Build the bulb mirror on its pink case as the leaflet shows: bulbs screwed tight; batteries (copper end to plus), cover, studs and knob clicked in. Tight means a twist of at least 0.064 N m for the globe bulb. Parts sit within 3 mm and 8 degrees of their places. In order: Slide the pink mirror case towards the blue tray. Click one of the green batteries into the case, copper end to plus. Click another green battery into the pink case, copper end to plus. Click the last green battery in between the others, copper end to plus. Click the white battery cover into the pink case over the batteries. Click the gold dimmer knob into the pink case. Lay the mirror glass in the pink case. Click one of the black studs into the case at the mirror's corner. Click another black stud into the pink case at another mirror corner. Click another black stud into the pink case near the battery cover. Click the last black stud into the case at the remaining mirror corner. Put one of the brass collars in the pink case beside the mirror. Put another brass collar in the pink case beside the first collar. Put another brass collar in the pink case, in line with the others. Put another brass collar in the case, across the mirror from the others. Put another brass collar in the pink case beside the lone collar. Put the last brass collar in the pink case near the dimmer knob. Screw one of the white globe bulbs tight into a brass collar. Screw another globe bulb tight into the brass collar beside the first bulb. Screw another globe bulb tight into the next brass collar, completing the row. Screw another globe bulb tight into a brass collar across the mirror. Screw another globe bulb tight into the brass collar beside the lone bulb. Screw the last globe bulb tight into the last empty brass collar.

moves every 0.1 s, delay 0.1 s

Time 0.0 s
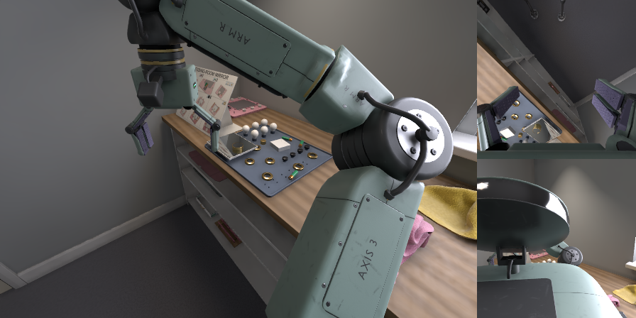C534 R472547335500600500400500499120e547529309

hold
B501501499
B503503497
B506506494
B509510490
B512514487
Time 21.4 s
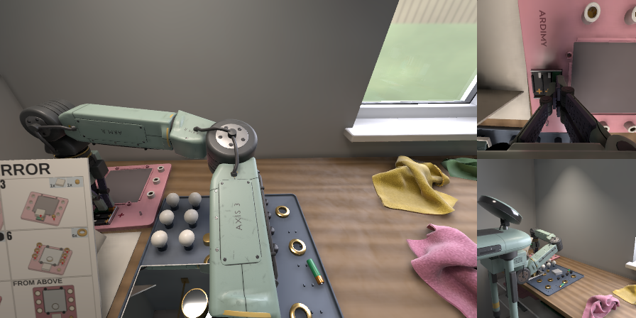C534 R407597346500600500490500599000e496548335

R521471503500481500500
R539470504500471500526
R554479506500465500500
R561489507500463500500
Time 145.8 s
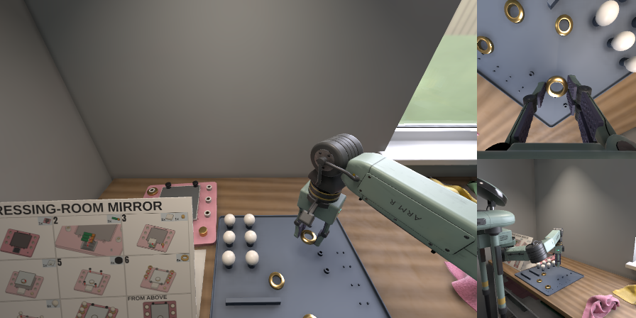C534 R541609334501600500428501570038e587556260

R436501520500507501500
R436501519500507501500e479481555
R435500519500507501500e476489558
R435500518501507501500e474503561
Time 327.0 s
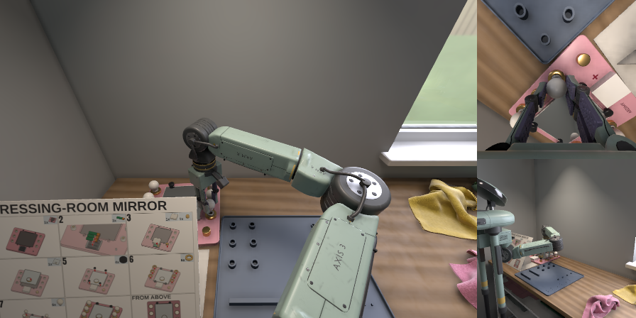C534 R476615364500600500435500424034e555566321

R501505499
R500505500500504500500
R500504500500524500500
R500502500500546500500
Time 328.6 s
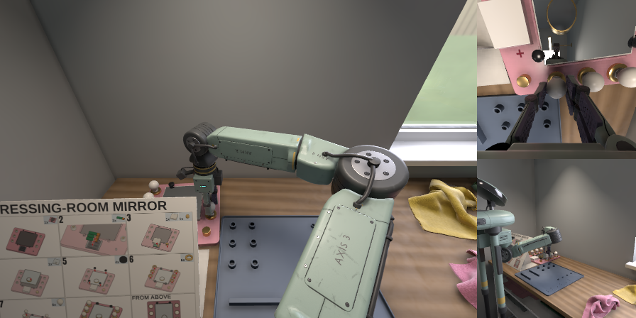C534 R477618364500600500529500596034e554552318

R500502500500561500500
R500502500500561500500e500500500
R500502500500561500500e500502501
R500502500500562500500e500500500
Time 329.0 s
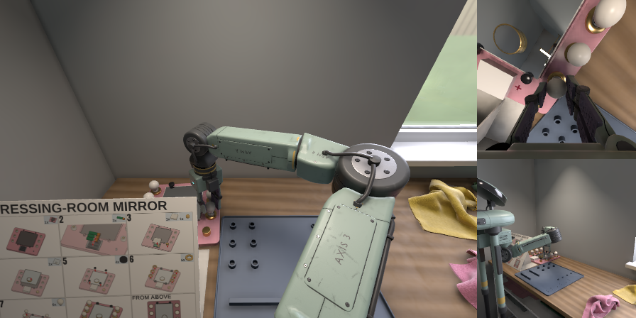C534 R476618364500600500591500541034e554552318

R500502500500563500500e500502501
R500502500500563500500
R500502501500561500500e500503501
R500502500500561500500e500504501
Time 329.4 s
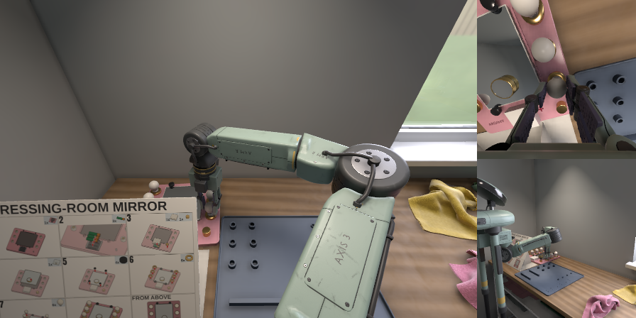C534 R476618364500600500593500464034e554551318

R500502501500561500500
R500502500500562500500e501503501
R500502500500562500500
R500502500500557501500
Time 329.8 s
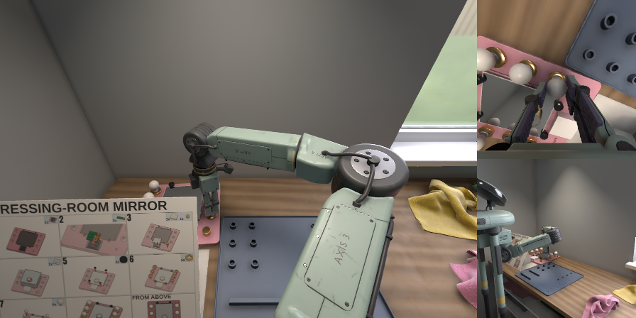C534 R476618364500600500522500402034e554551318

R500502500500536500500
R500502500500515500500
R500502500500503500500
hold
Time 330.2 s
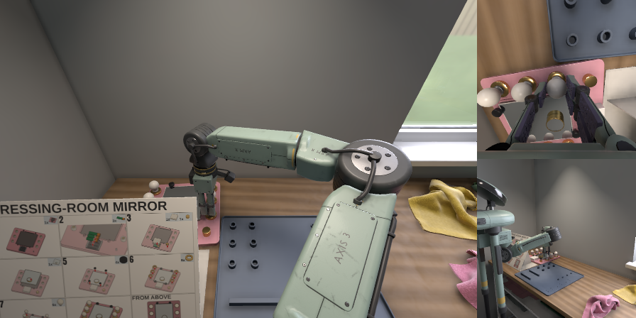C534 R476618364500600500490500401034e553549317

hold
R500500500
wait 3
R500500500500500500510
R500500500500500500508
hold
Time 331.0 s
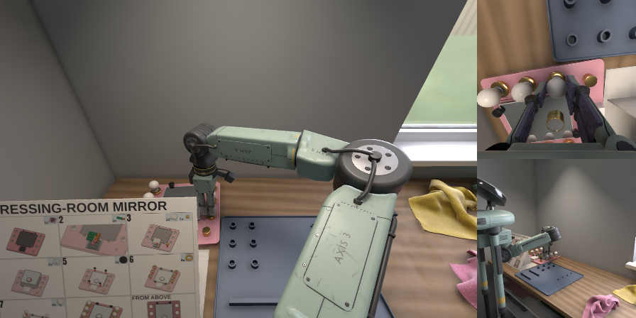C534 R476618364500600500490500401036e553548317

hold
R500500500500498500500
R500500500500481500500
R500500500500460500500
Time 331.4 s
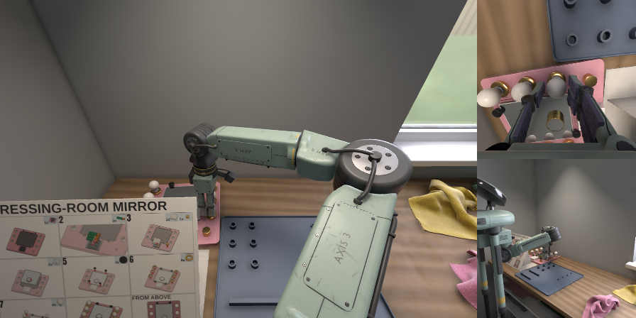C534 R477618364500600500493500400042e554549317

R500500500500447500500
R500500500500442500500
R500501500500442500500
R500500500500443500500e503517504
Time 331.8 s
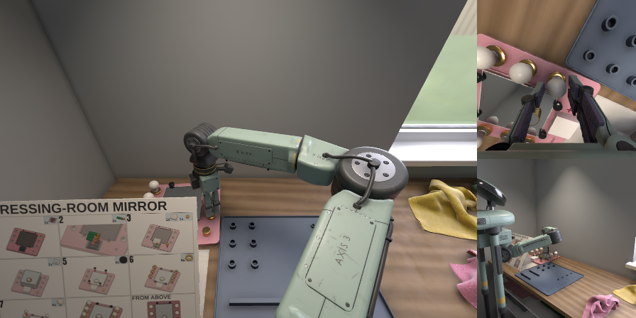C534 R477618364500600500555500416042e555554318

R500500500500443500500
R500500500500443500500
R500501500500443500500
R500501500500443500500
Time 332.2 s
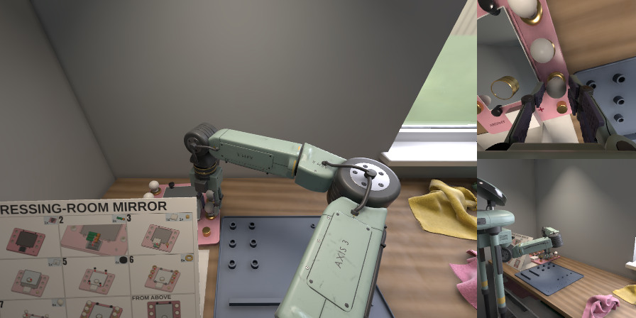C534 R477618364500600500600500494042e556561320

R500500500500443500500
R500500500500444500500
R500500500500443500500
R500500500500443500500e501513502
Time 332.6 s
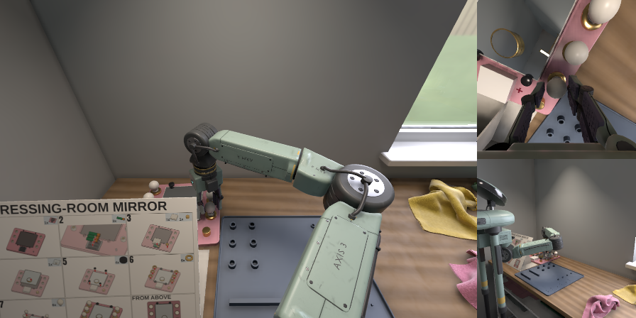C534 R477618364500600500579500561042e556565321

R500500500500442500500
R500500500500444500500
R500500500500442500500
R500500500500444500500
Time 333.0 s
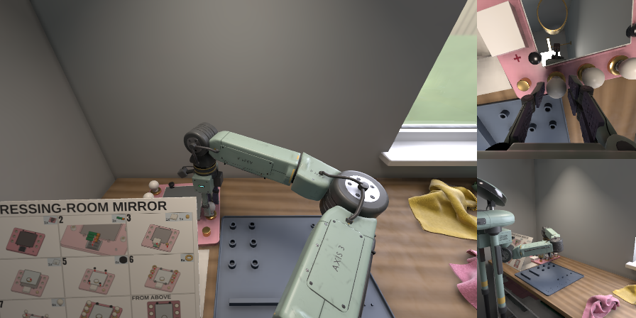C534 R477618364500600500508500600042e556569322

R500500500500444500500
R499500500500443500500e501497499
R500500500500443500500e501491498
R500500500500444500489
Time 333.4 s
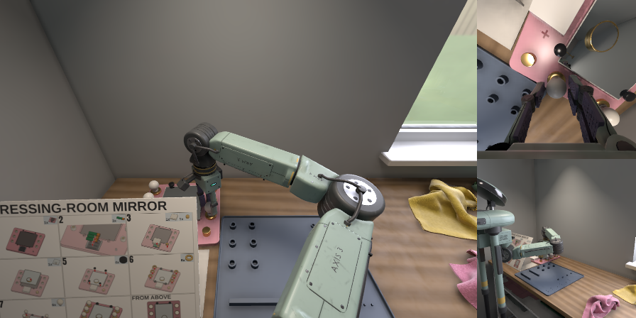C534 R476618364500600500426500567042e555569322

R500500500500461500500
R500500500500483500500
hold
hold
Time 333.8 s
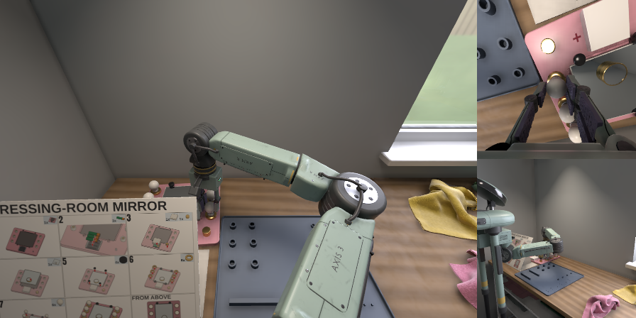C534 R477618364500600500404500528035e555570322

hold
R500500500500502500495
R500500500500519500500
R500500500500540500500
R500500500500553500500
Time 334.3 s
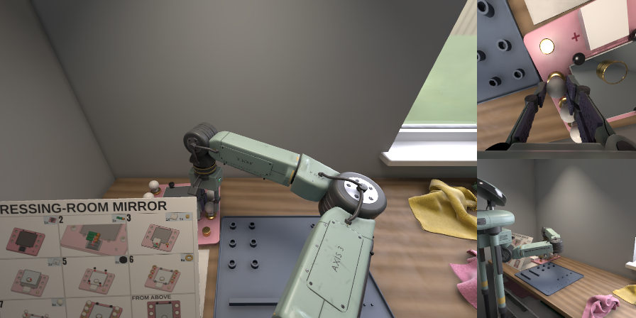C534 R477618364500600500410500545034e555569322

R500500500500557500500
R500500500500556500500
R500500500500558500500
R500500500500558500500e500492498
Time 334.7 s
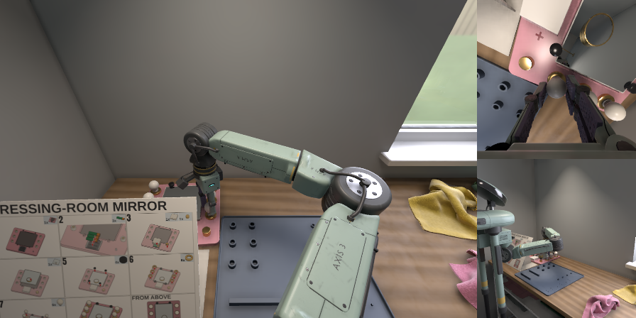C534 R477618364500600500470500595034e556564321

R500500500500558500500
R500500500500556500500
R500500500500558500500
R500500500500557499500
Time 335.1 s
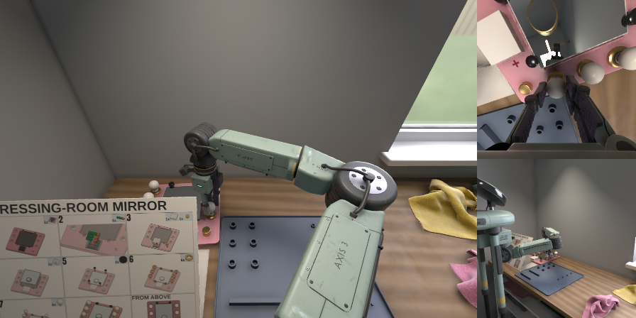C534 R477618364500600500541500591034e556561320

R500500500500556500500
R500500500500557500500
R500500500500559500500
R500500500500557500500e497488498
